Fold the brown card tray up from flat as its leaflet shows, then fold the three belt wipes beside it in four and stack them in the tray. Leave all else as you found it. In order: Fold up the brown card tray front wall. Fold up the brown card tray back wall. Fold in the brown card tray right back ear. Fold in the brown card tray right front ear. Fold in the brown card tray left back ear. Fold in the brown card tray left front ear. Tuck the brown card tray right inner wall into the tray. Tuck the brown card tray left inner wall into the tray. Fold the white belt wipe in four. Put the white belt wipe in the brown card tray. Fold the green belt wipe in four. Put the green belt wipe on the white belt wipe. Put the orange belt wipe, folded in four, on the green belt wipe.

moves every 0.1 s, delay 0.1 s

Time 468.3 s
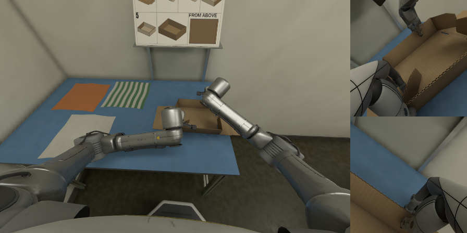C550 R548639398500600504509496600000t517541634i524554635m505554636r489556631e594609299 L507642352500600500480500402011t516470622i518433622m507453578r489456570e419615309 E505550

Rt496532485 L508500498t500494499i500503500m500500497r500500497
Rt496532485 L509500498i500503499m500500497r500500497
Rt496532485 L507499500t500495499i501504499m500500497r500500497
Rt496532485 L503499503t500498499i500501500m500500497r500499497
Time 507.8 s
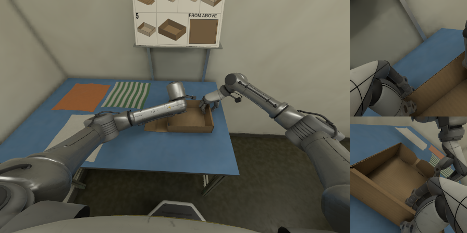C550 R550643382498600500400498503017t517537632i526570635m506571635r489570631e610587305 L509639399502599511490512401000t517458633i527444635m506445635r489446630e429602323 E505550

R502501498500500505500t503531485m500490496 Lt493469485m500512493r500506496
R502500499500500505500t503531485 Lt493469485i494514494
R502500499500500505500t503530486 Lt493469485i493512495m497510495r500505497
R502500498500500506500t503530486 Lt493469485i493513494m497509495
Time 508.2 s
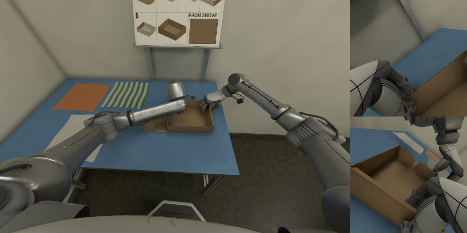C550 R550643382491600500400491503015t517539632i525570635m506571635r489570631e611589303 L509639399502599511490512401000t517458633i528444635m509446635r489446629e429602323 E505550

R501499498500500506500t503529486 Lt493469485i494516492m498510494
R500499499500500506500t502528487r500495499 Lt493470485m499512493
R500499499500500506500t503528486i497477491m500489496 Lt493470485i495517492m498511494
R500499499501500504500t502528487 Lt493469485m499512493r500505497
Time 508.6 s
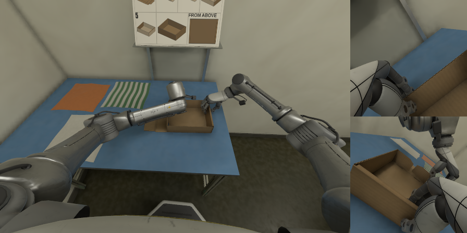C550 R551643382482598500402482503009t517542631i525567635m506568634r489569631e611591302 L508639399502599511490512401000t517458633i526444635m505445635r489445629e428602323 E505550

R499498499t502527487i496478492m499490497r500496499 Lt493469486m501513493
Rt502526487m499492497 Lt493470485i496518491
Rt502526487 Lt493469485m502514492
Rt502526487r500497499 Lt493469485i496517492m503515491r500504498
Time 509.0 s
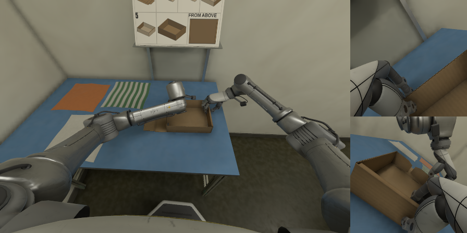C550 R551643382480598501402480503003t518544631i524564635m506564634r489566630e611591301 L508639399502599511490512401000t517458633i526445635m502446635r489446629e428601323 E505550

Rt501526487 Lt493469485i495515493m502514492
Rt501527487 Lt493469485i495516492m500512493
Rt501527487 Lt493469485m500511493
Rt501527487 Lt493469485i493514494m500512493
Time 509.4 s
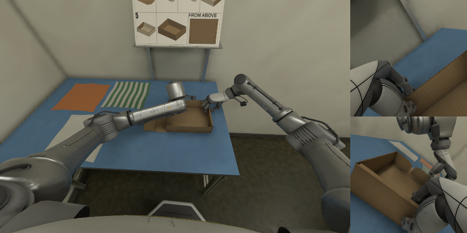C550 R551643382480598501402480503003t518544631i523563635m506564634r489565630e611591301 L508639399502599511490512401000t517458633i529445635m506446635r489445629e428602323 E505550

R498499499500501499500t501526487 Lt493469485i493515493m499511494r500504498
R498500500500501496500t500526487 Lt493469485m497508496
R497500500500500493500t500526487 Lt493469485i495518491m497510495
R496501499500500492500t500526487 Lt493469485i496520490m498510494
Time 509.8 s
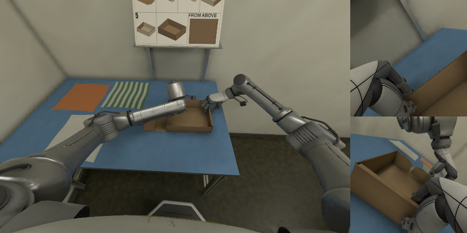C550 R551643382483599501401483503003t518544631i523563635m506564634r489565630e611590302 L508639399502599511490512401000t517458633i524444635m507445635r488445629e428602323 E505550

R496502499500500491500t500526487 Lt493470485m499512492
R497503499500500490500t500526486 Lt493470485
R497504499499500490500t499526487r500498500 Lt493469485i495517491m498511494r500504498
R497505499499501490500t499526487 Lt493469485i495517492
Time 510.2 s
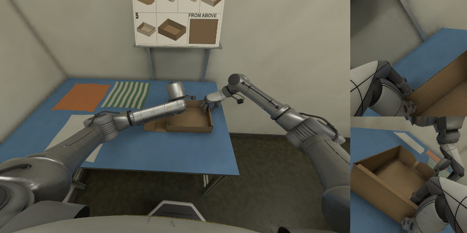C550 R551644382497600500400497503003t518544631i523563635m506564633r489565630e610587305 L508639399502599512490512401000t517458633i526445635m508445634r488445629e428602323 E505550

R497506499500501491500t499527486 Lt493469485i494516492
R498506499500500493500t499527486 Lt493469485
R499506499500500495500t499527486i499483493r500498500 Lt493469485
Rt499528486 Lt493469485i492514494r501503499
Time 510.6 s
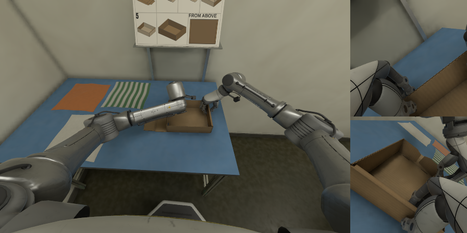C550 R550644382508600500400508503004t518543631i523563634m506563633r489564630e609586307 L508639400501599512490512401000t517458633i529445635m507446635r488445629e429602323 E505550

Rt499528486 Lt493469485
R500506499t499528486m500494498r500498499 Lt493469485i493516492
Rt498528486i497484494r500497499 Lt493469485i496520490m498512493r500504498
R500505499500500501500t499515494i499492497m500497499r500499500 L501499500500498500500t495484494i498510496m499506497r500502499
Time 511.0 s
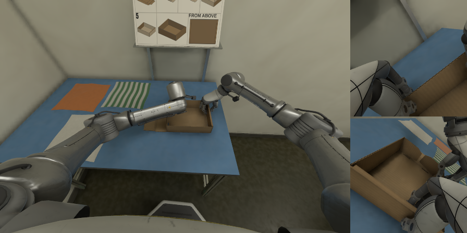C550 R550644383509600500400509503004t518543631i525562634m506563633r489563630e609586307 L509639400502599512490512401000t517458633i524445635m507445635r489445630e429602323 E505550

R500504499500500502500t500501500i501500500m499500500r500500501 L501497500500495500500t500499500i500499500m501500500r500499500
R501502499500500503500t500499500i500501500m500501500r500501500 L501495500500494500500t500500499m503499500
R501500499500500504500i500501500r500501500 L502494500t500500499i501499500m501499500r500499500
R501497499500500504500t500500499i500501500m500501500r500502500 L501495499i500499500
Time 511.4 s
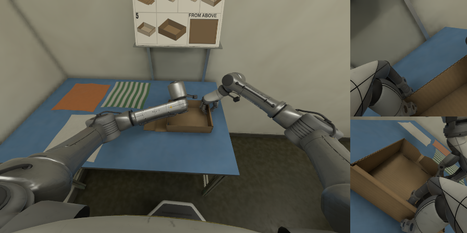C550 R550644382505600500400505503007t517540632i525564635m506564633r489564631e610587305 L509638399501599511496511401001t517461633i524443635m506444635r489443630e431602323 E505550

R500496499500500503500i500501500m500502500r500502500 L500495498t500499500i500498500m501499500r500499500
R499494498500500502500t499496500i500505500m500505500r500506500 L499492498t499503500i500495500m501495499r500495500
R498492498t498488501i500510500m500510501r500510500 L499488499t498509501i500489500m501487499r500490500
R499489499500501500500t497484502i500512501m500513502r500512500 L499484499t498512501i500487500m500486500r500489501
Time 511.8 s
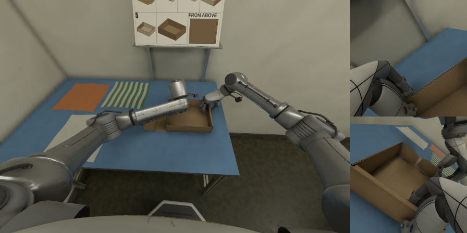C550 R550642382500600500400500503014t517537632i525568635m506568633r489569631e610586305 L509636399501599512496512401006t517462633i524440635m507440635r489440630e431601324 E505550

R499486499t498488502m501509502e502492502 L499479499t498512501i500487500m499487501r500488501
R499483499500501500500m501504501e503490503 L496476498500502500500t498511500i500489500m499490500r500488501
R499482499500501500500r500501501 L490478497501506500500t498511500i500489500m499490500r500488500
R499482499500501500500i500501500 L484482495501509500500t498511500i500489500m500490500r500488500
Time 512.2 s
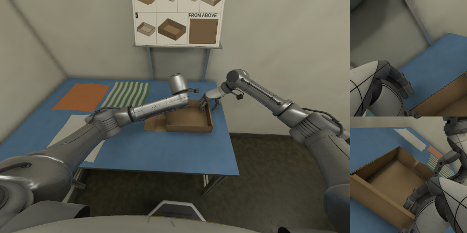C550 R550636382500600500400500505039t514523634i525578636m507579635r489579631e612583305 L508627399501599512494512401038t514477634i524423635m507423635r489424631e427597325 E505550

R498483499500502500500 L480486494501511499500t498511500i500489500m500489500r500489500e469491498
R499485499 L480489495501511499500t498511500i500490500m500489500r500489500
R499488499 L484492496501509500500t498511500i500490500m500489500r500489500
R500492499 L491495497501505500500t498511500i500490500m500489500r500489500
